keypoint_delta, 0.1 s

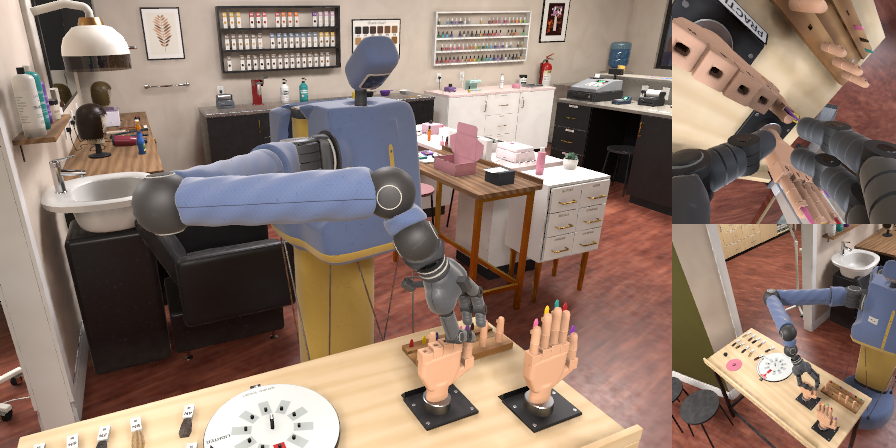R 260 564 857, 49 84 24, 41 -46 79, 15, tips 0 -19 176, 15 21 178, -15 17 178. Base. Camera 767, -1 36 93, 100 2 0

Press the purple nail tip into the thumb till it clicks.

R501510500500497502497502495t500499500i500497499m500500500 B500500500
